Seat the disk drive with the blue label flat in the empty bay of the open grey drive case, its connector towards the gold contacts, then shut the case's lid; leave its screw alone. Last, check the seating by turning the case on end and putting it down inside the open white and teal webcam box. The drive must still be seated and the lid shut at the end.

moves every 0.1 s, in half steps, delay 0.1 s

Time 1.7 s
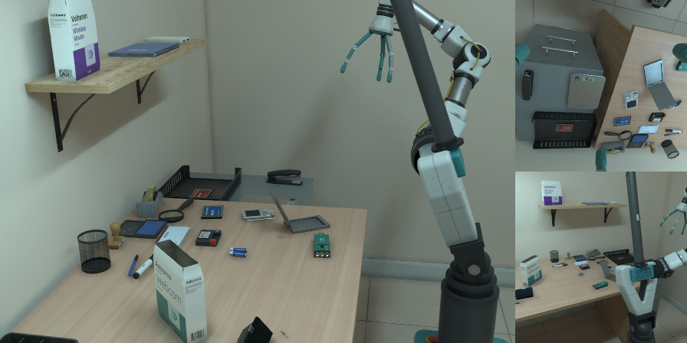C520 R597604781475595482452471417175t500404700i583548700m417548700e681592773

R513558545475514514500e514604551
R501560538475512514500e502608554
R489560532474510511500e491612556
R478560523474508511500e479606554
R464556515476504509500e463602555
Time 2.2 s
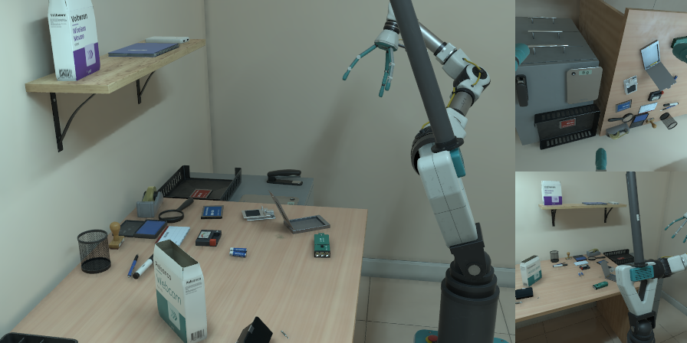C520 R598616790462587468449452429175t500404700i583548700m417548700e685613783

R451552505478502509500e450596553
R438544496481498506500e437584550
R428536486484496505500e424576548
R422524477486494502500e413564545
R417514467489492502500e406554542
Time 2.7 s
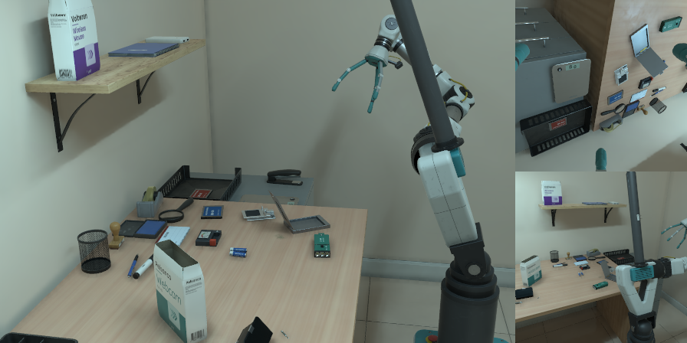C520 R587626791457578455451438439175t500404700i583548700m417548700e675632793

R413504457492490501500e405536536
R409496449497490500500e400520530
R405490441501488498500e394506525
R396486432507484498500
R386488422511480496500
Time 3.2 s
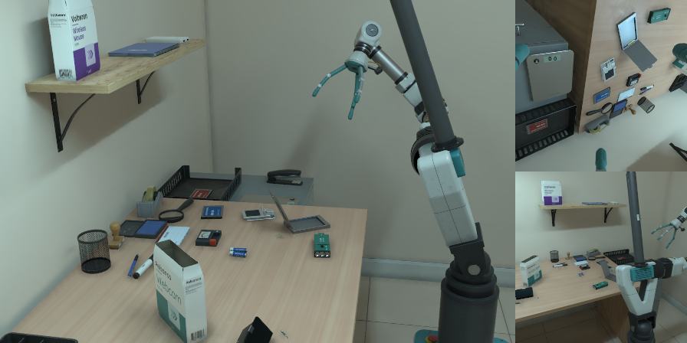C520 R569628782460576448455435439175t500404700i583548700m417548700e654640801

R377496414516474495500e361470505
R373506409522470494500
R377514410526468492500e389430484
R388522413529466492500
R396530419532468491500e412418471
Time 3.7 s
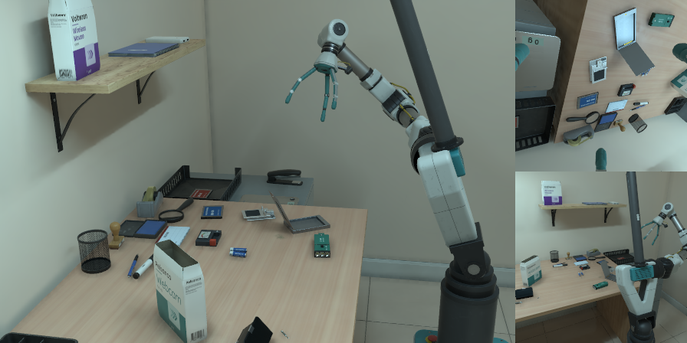C520 R547628768471582450464443426175t500404700i583548700m417548700e625633802

R407532425533468493500
R416532432533472493500
R427530440533474493500
R437528447533476493500
R447524455532478494500
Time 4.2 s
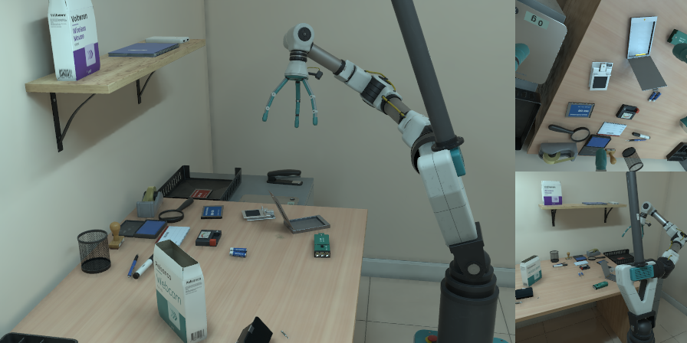C520 R526636752489594468481466408175t500404700i583548700m417548700e604619794

R453518462530480493500
R461516468529484494500
R468512476526486495500
R474510481522488497500
R478506486520490497500
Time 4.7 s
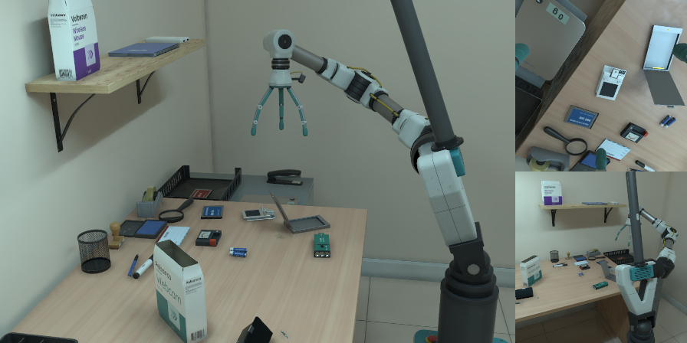C520 R516641747498599488493487401175t500404700i583548700m417548700e590613786

R483504490517492498500
R487502490514494498500
hold
R496498495506498499500
R500498497
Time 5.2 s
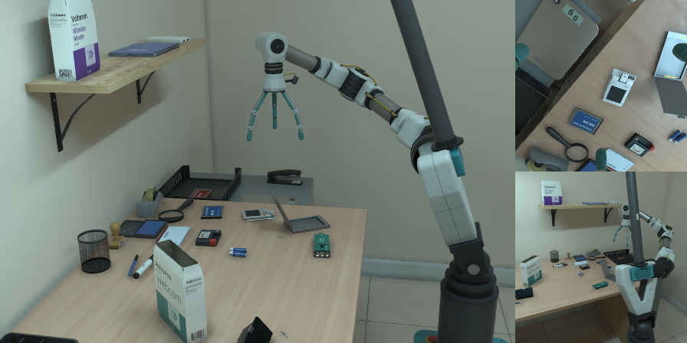C520 R513643745500600499499499400175t500404700i583548700m417548700e584610781

hold
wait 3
R502496497
R504494495
Re536442495
Re536442495
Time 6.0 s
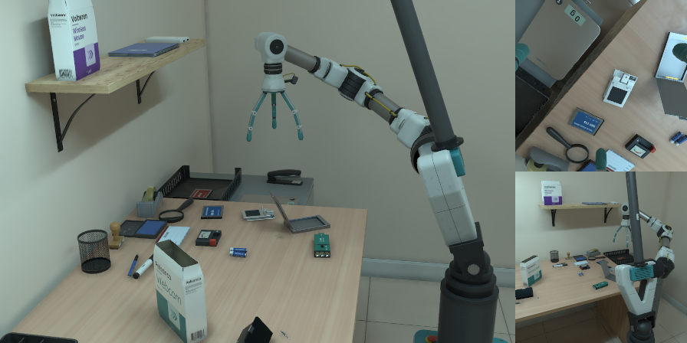C520 R512643746500600500499500400175t500404700i583548700m417548700e584610781

hold
hold
R485510494t500504500i496498500m504498500e498488496
R464526488t500510500i491495500m509495500e491484486
R437546480t500512500i490494500m510494500e480476473
R417562477t500511500i491494500m509494500e465480461
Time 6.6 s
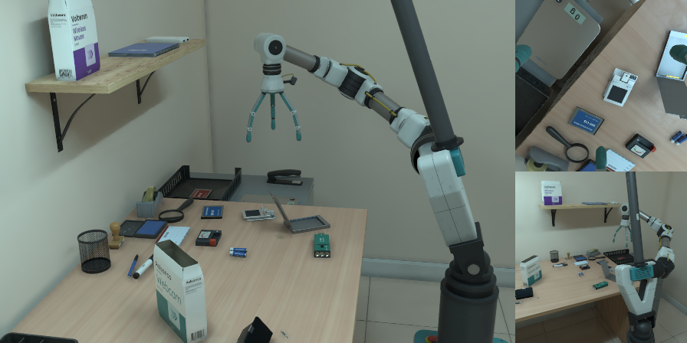C520 R510644745500600500499500400169t500409700i578545700m422545700e584608780

R405572476t500511500i490495500m509495500e448492453
R401576475500498503500t500511500i490495500m510495500
R396576474t500511500i490495500m510495500
R396576474t500511500i491494500m509494500
R398578473t500511500i491494500m509494500
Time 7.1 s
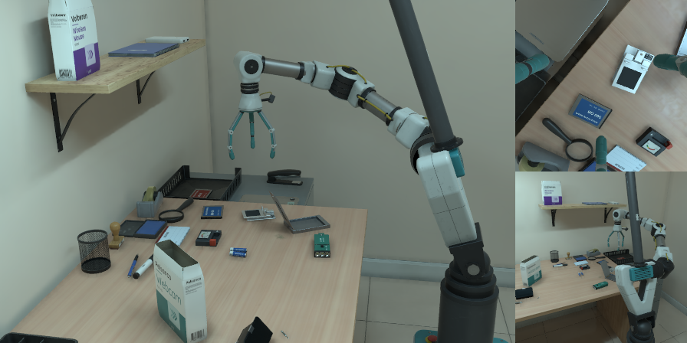C520 R491659741501600500500500400131t500428700i562536700m438536700e573607770

R399580474t500511500i490494500m510494500
R402586474t500504500i495497500m505497500
R408588476t500517499i478488499m522488499
R418594479t500502500i498499500m502499500
R433592482t500512499i486492499m514492499
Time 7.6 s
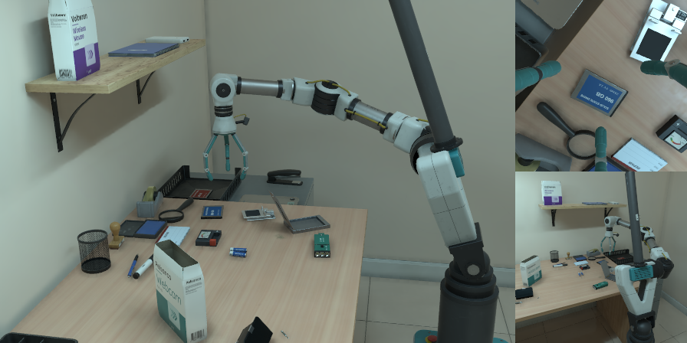C520 R470676736501600499500499400096t500444700i547527700m453527700e557617755

R451580485t500493500i509505500m491505500
R467560490
R482534494
hold
hold
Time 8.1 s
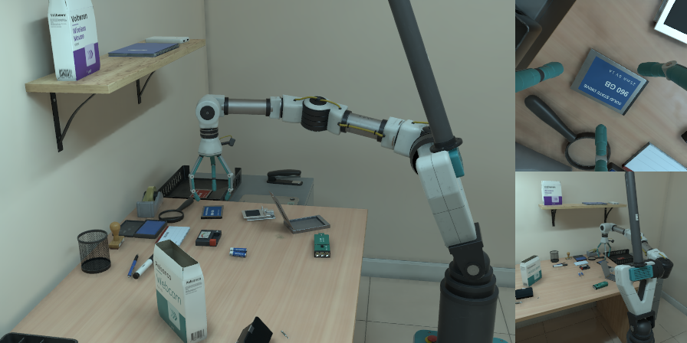C520 R459692734500600500500500400098t500444699i548528700m452528700e548627745

hold
hold
hold
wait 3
R504514495
R503530492
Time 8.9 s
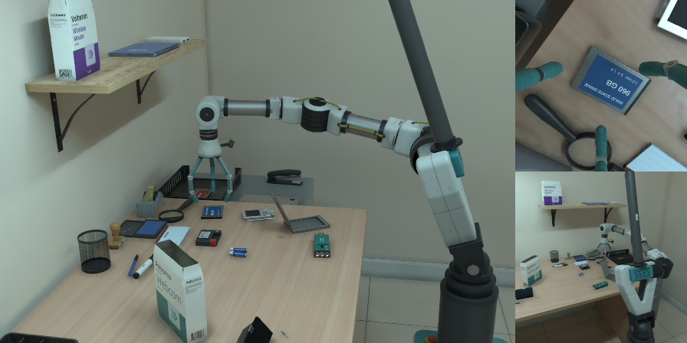C520 R458692734500600500500500400099t500444699i548528700m451528700e548627745

R503544490
R502544491
R502538494
R504532495500498500500
R502528497
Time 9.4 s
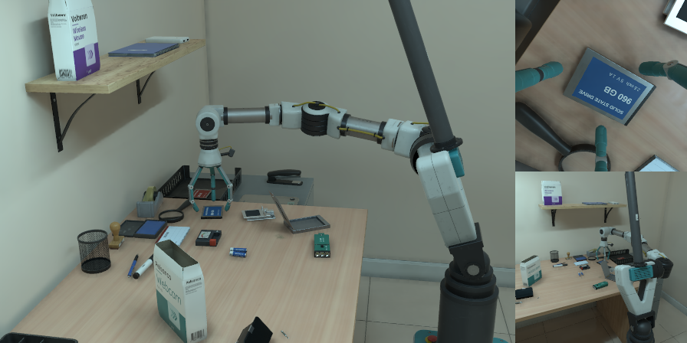C520 R458701732500600500500500400099t500444699i548528700m451528700e548630746

R502522497
R502514497
hold
hold
Rt500503500i497499500m503499500
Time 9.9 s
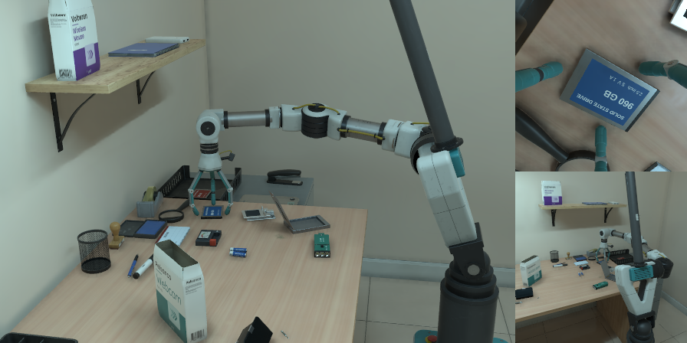C520 R458704732500600499501499400099t500443699i548528699m451528699e548632746

Rt500509500i492496500m508496500
Rt500512500i489494500m511494500
Rt500512500m511494500
Rt500512500i489494500m511494500
Rt500512500i490494500m510494500
Rt500501500i499499500m501499500
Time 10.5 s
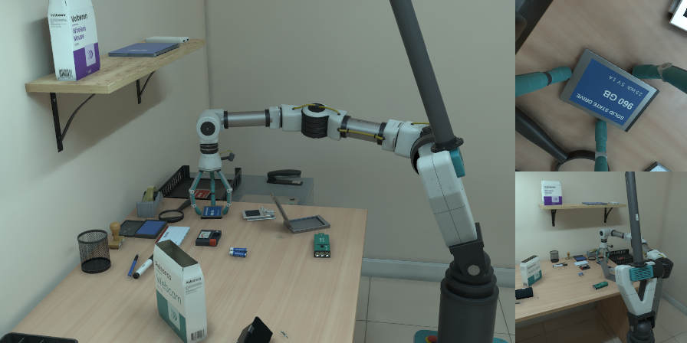C520 R458704732500600499501499400079t500456699i541524699m460523699e548633746

Rt500508498i487493498m514492498
Rt500518496i474485495m527485494
Rt500526494i464481491m536480491
Rt500522495i464482491
Rt500512498i461483491m537486491
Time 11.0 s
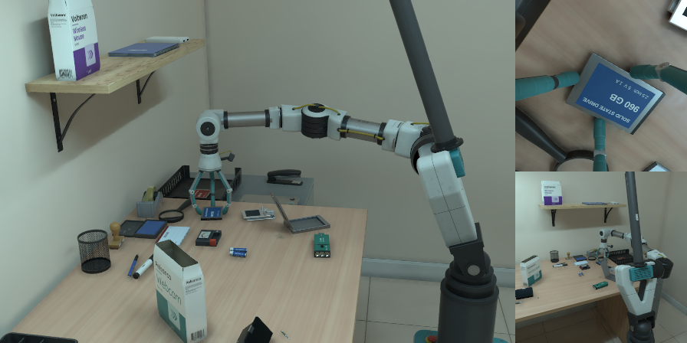C520 R458704732500600499501499400066t500468697i539520698m462518698e548633746

Rt500505500i462490492m536491492
Rt500503500i463494493m537493492
Ri462495492m538494491
R503498502i462496492m538495491
R504490501t500502500i461496492
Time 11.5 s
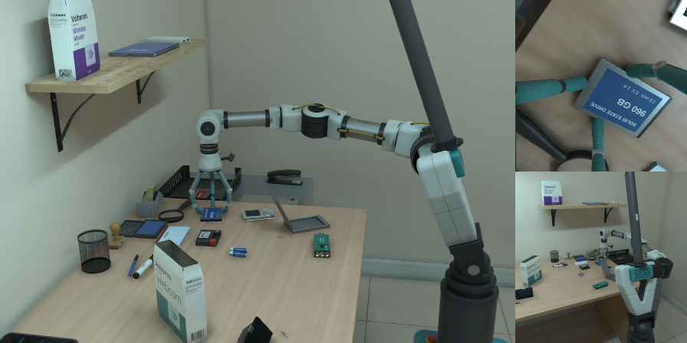C520 R458704732500600499501499400060t500475696i539517698m462517698e548633746

R503480500t500501500m539495491
R504470498t500500501i460496491m539496491
R502454497t500499500
R502444497t500499500m540497491
R502438497t500509497i467484492m533485492
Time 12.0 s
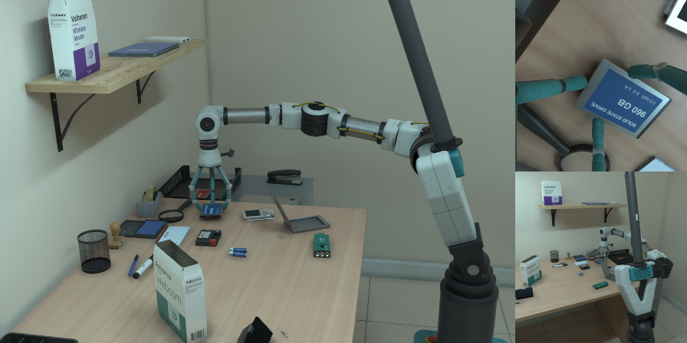C520 R458699732500600500501500400060t500475697i539519699m462517698e548631746

R505442496t500509497
R504458498i466485492
Ri466489492m534489492
Rm534491492
Ri466490492
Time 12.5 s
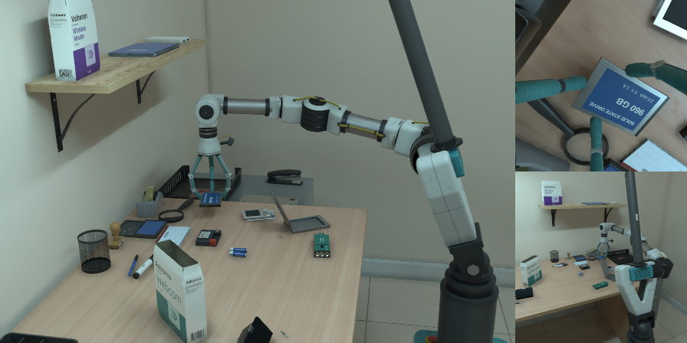C520 R458690732500600500501500400059t500475696i539515698m462514698e548626743

hold
hold
R512488494502486501500i465490492
R523476490502468501500
R535460484500446500500i465491492
R542448481500432500500
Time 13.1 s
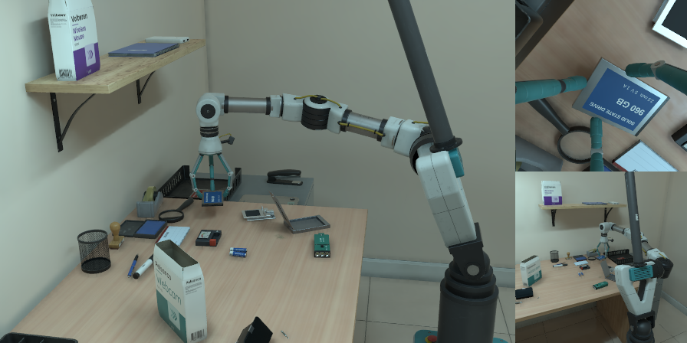C520 R460688732499600500511500401059t500475696i539516699m462514698e549625745

R545444477500422500500m535491492
R548440476500418500500
R550440477500416500500
R550440477501416498500m535492492e521470518
R548440479501416498500e521470516
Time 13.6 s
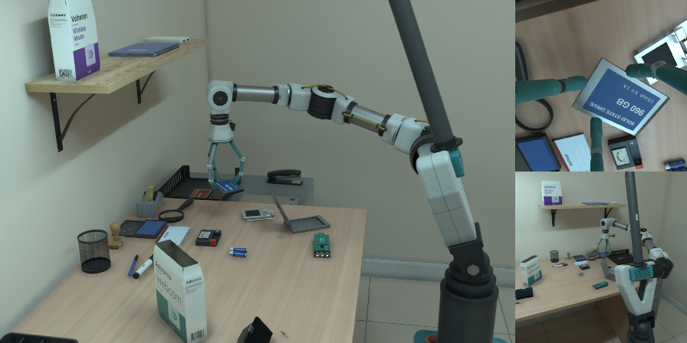C520 R469677727499600500562501422059t500475696i539516699m462514699e555618753

R548440476501416498500
R548442476500416500500
R548448476498416499500i464491492
R548454476498416499500m536492492
R551462476500416500500
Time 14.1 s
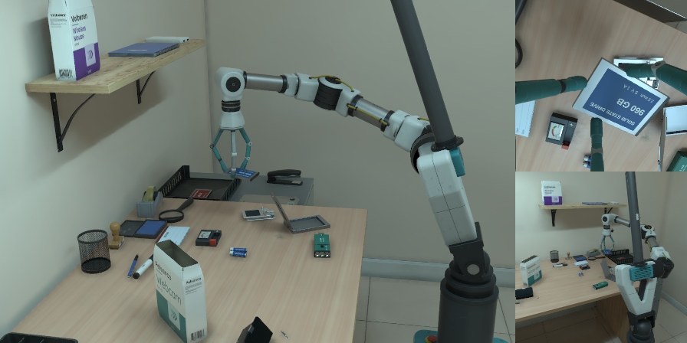C520 R478666723499600500596501471059t500475696i539516699m462515699e560612757

R552476474501416498500t500507499
R554484475500416500500
R552492474500416500500m536491491
R552494474500416500500t500507498
R552498474500416500500
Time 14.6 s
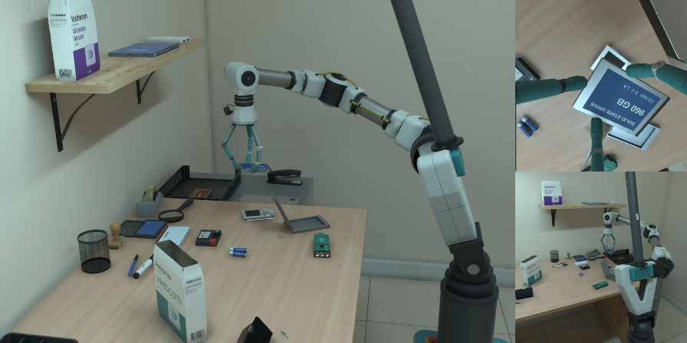C520 R489662718498600500595502531059t500475696i539517699m462515699e564611763

R552496474501416498500e516508522
R554498475500418497500e513508520
R554496475500418497500i463491491m537492491e514504518
R554498475498416499500
R552498474500416500500t500506499
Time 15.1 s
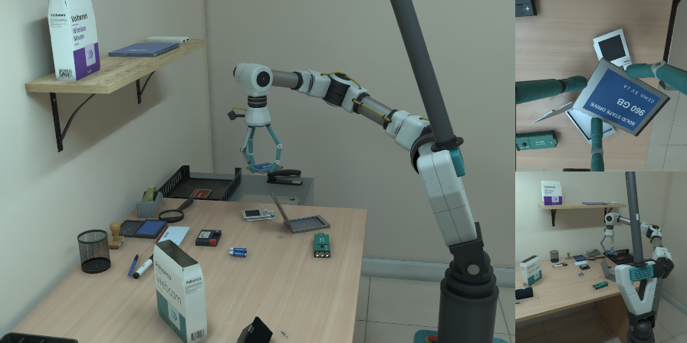C520 R499662713499600499561501579059t500475696i539517699m462515699e568611767

R552498474500416500500
R552498474500416500500
R552498474498416499500
R552498474498416499500
R552498474500416497500e510500510
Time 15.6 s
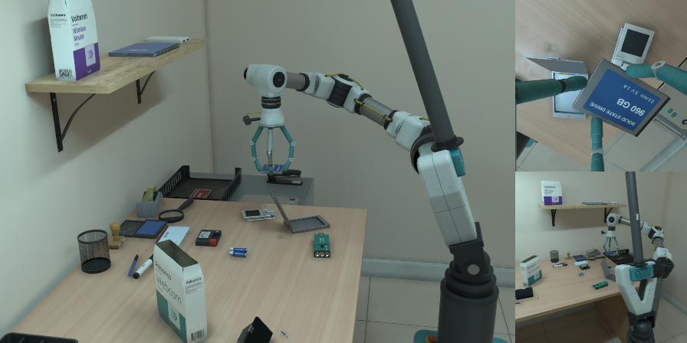C520 R510662708499600498505502600059t500475696i539517699m462515699e570613771

R552496474501416498500e514488508
R554496475501416498500e514488508
R552496474500416500500e507502508
R552500474498416499500e504508508
R552500474498416499500t500506498i462492491m538492490e500516507
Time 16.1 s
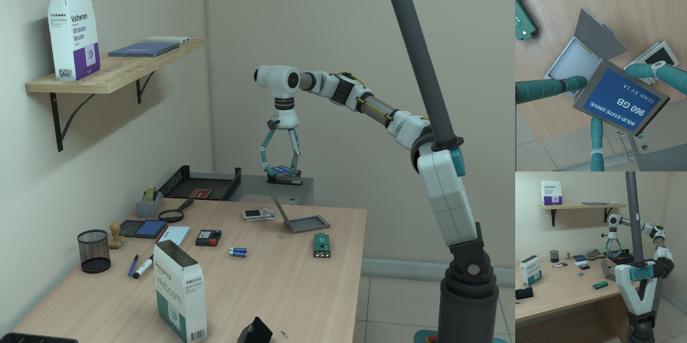C520 R521662703501600499447501585059t500475696i539517699m462515699e573612772

R552502477498416499500e502510507
R551508479500416500500e510502510
R550526483501418498500t500505499i463492491m537493491e510506513
R551546489501418498500e512522521
R550572497500416497500e510544527
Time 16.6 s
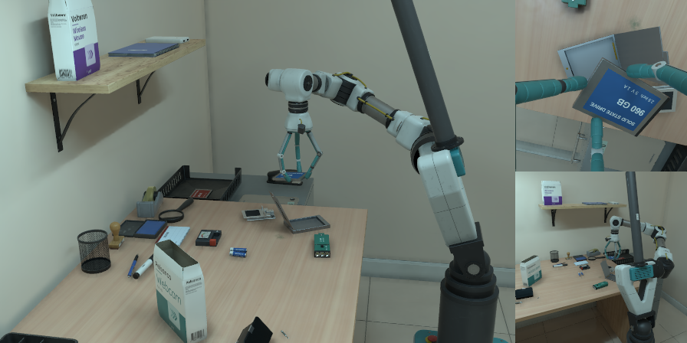C520 R531665699501600499408501540059t500475696i538517699m462515699e574613774

R548592506500416497500m538493491
R547604511498418499500
R547608511500422500500
R538594509500434500500
R530572507500450500500t500504499
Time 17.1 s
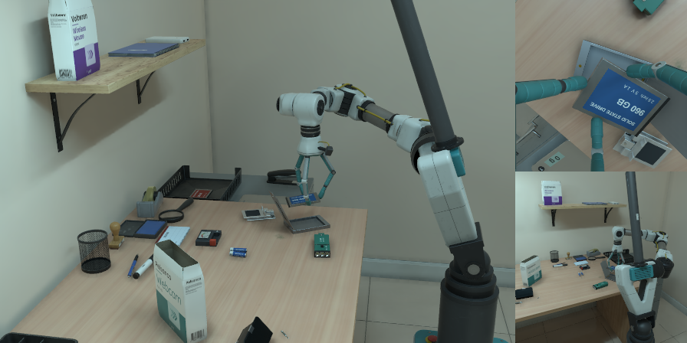C520 R541685701502600500402502482059t500475696i539517699m462515699e576624780

R518542503500470500500
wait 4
Rm538494491
hold
R500498497
hold
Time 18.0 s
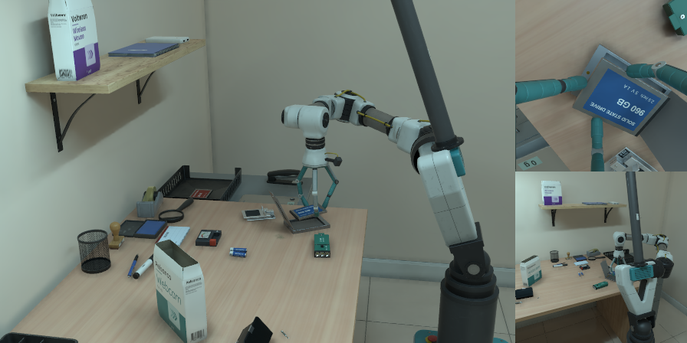C520 R544692702502600500406502465059t500475696i539517699m462516699e577630782

R498498499
hold
Rt500503500
hold
hold
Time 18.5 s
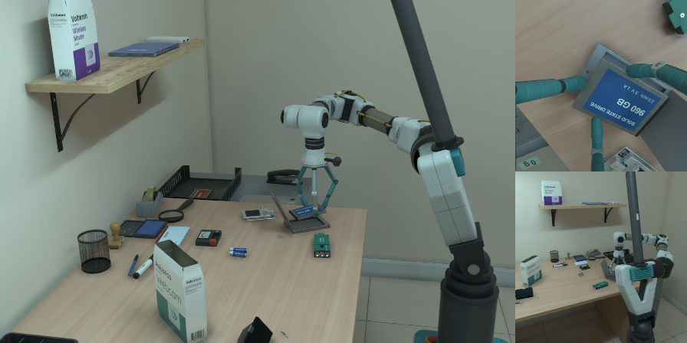C520 R543692702502600500406502465059t500475696i539517699m462515699e577630782

R500514497502500497500t500504499
R498530496503500492500e489510492
R496536495503500492500
R495530496504500495500
R498522496
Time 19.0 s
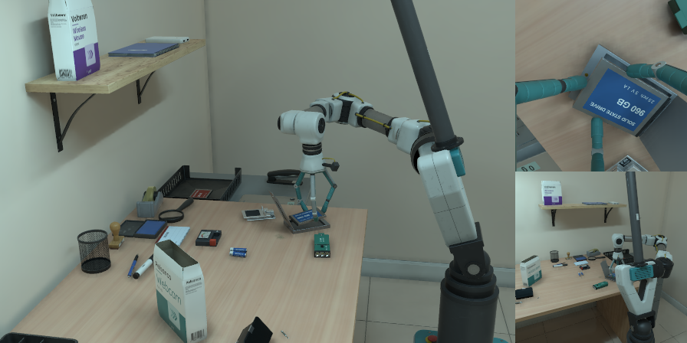C520 R543697702506600502406506465059t500475696i539517699m462515699e576631781

R498518496t500503499i463493491
R496512495500500500500
R494506495
hold
hold
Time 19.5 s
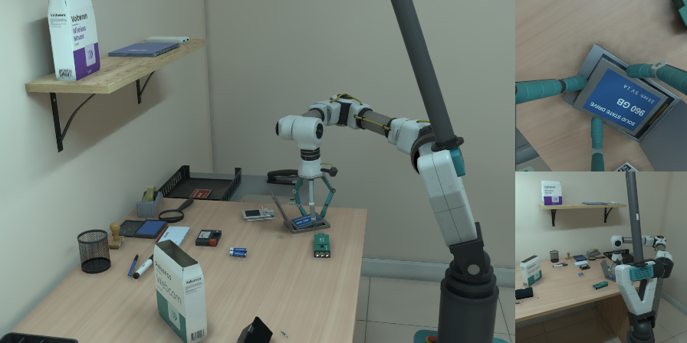C520 R542700702507600503406507465059t500475696i539517699m462515699e574633780

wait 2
Rt500501500i481495497m519495497
Rt500501500i500500501m500500501
Rt500499500i501501500m499501500
Rt500498500i501501500m499501500
Rt500497500i501501499m499501499
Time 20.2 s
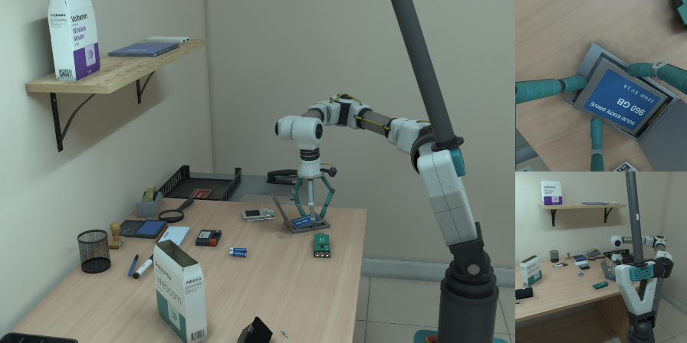C520 R541700702506600502406507465063t500474696i541518699m460516699e574633780

Rt500497500i501501500m499501500
Rt500485502i506506500m495507500
Rt500481502i507508500m493509500
Rt500483502i505507500m496507500
Ri500503500m500503500
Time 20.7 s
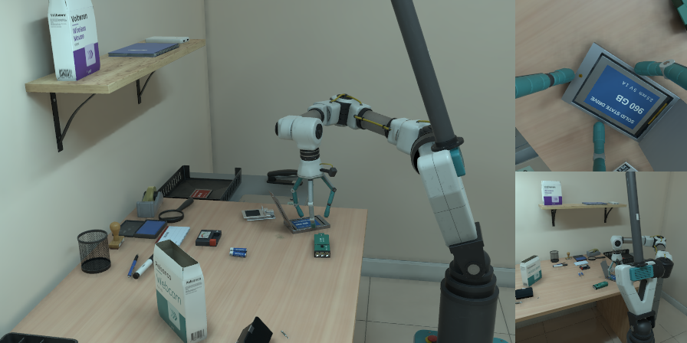C520 R541700702506600502406507465087t500455698i547525699m454524699e574633780

Rt500497501i497500501m502500501
hold
Rt500499500m501500500
Ri499499500
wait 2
R501476498t500506500i495498500m505497500
R497452498t500510500i491495500m509495500
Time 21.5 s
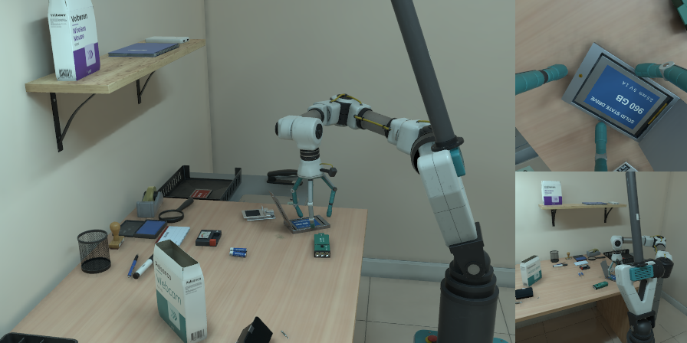C520 R541700702506600502406507465089t500450699i544525700m456525699e574633780

R482424497499500502500t500507499i492495499
R466410495499502504500t500501500i499499500m501500500
R446398495498502506500t500502500i498499500m502499500e492454481
R432390491498504509500t500510499i488494498m512493498e486450475
R420388490498504509500t500501500i498499500m502499500e481450468
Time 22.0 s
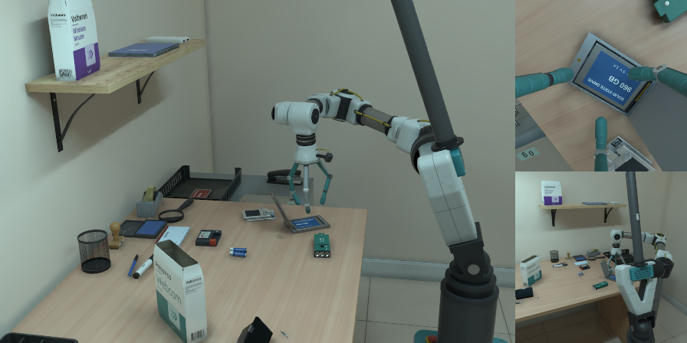C520 R537687701505600502406505466072t500458699i537521699m463521699e573627778

R412396487498504509500t500498501e475456461
R400420477t500496501e463462447
R393452469
R405494466500500503500
R429530474
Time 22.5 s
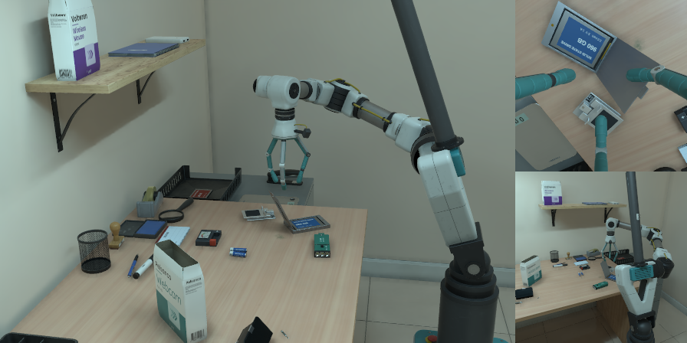C520 R517668698501600500405501468067t500460699i535520699m465520699e567617768

R470552487
R503556500
R536542509
R554526518
R566510519
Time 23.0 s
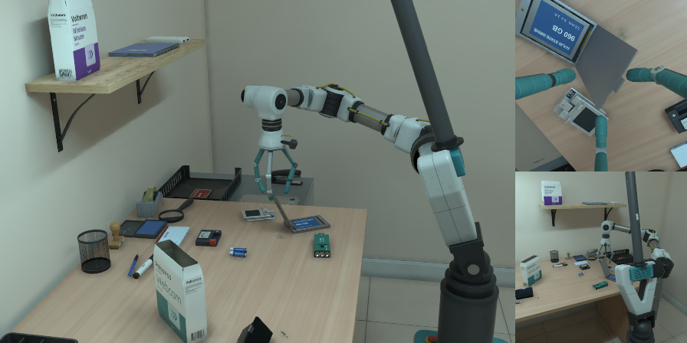C520 R510676696500600500405500468067t500460699i535520699m465520699e563621766

R569506522
R566508519
R561514519e534512538
R554522515e530512533
R549528515
